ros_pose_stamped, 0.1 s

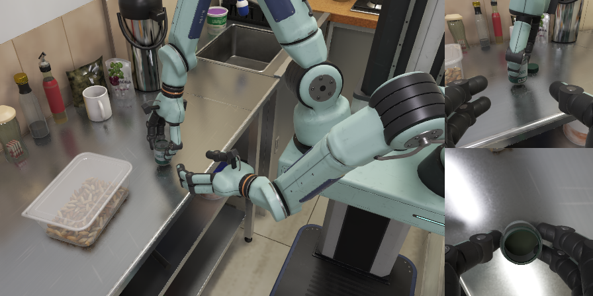R 214 -594 60, 21 -13 -97, -50 -87 0, 39, tips 0 -31 176, 15 30 178, -15 31 178. L 257 -451 88, -30 -92 -24, -95 31 0, 78, tips 0 51 177, 15 -49 178, -15 -49 178. Camera 954 -29 811, -69 -35 -63, -45 89 0
right_pose: {position: {x: 0.2136, y: -0.5935, z: 0.0604}, orientation: {x: 0.959, y: -0.256, z: 0.120, w: 0.034}}
right_gripper: {position: 0.0389}
right_thumb: {thumb_x: 0.0000, thumb_y: -0.0307, thumb_z: 0.1757}
right_index: {index_x: 0.0152, index_y: 0.0304, index_z: 0.1775}
right_middle: {middle_x: -0.0152, middle_y: 0.0310, middle_z: 0.1776}
left_pose: {position: {x: 0.2567, y: -0.4508, z: 0.0885}, orientation: {x: 0.462, y: -0.637, z: 0.364, w: 0.499}}
left_gripper: {position: 0.0781}
left_thumb: {thumb_x: 0.0000, thumb_y: 0.0512, thumb_z: 0.1771}
left_index: {index_x: 0.0152, index_y: -0.0494, index_z: 0.1781}
left_middle: {middle_x: -0.0152, middle_y: -0.0494, middle_z: 0.1781}

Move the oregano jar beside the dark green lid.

right_pose: {position: {x: 0.2109, y: -0.5860, z: 0.0511}, orientation: {x: 0.959, y: -0.256, z: 0.117, w: 0.031}}
right_gripper: {position: 0.0240}
right_thumb: {thumb_x: 0.0000, thumb_y: -0.0064, thumb_z: 0.1668}
right_index: {index_x: 0.0152, index_y: 0.0117, index_z: 0.1715}
right_middle: {middle_x: -0.0152, middle_y: 0.0111, middle_z: 0.1716}
left_pose: {position: {x: 0.2566, y: -0.4508, z: 0.0885}, orientation: {x: 0.462, y: -0.637, z: 0.364, w: 0.498}}
left_gripper: {position: 0.0786}
left_thumb: {thumb_x: 0.0000, thumb_y: 0.0510, thumb_z: 0.1771}
left_index: {index_x: 0.0152, index_y: -0.0489, index_z: 0.1783}
left_middle: {middle_x: -0.0152, middle_y: -0.0489, middle_z: 0.1783}
